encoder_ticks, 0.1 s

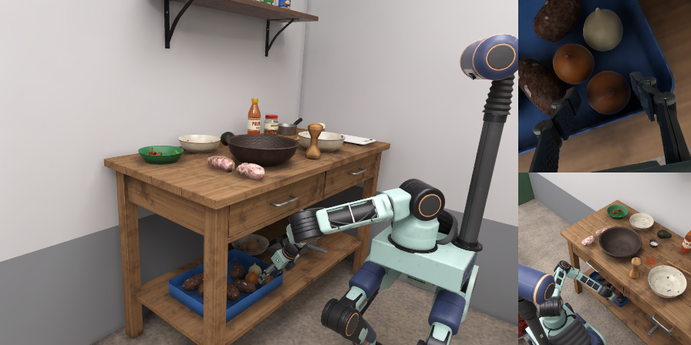R joints 41 102 -55 102 -30 -49 -78, 22 -565 57, -3 -54 -84, -99 11 -4, 73. Torso joints 22. Camera 1186 296 946, -75 -61 -28, -64 77 5
2511,3210,1420,3206,1708,1495,1157,73,22

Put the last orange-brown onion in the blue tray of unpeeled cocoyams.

2491,3187,1440,3233,1756,1530,1188,73,22
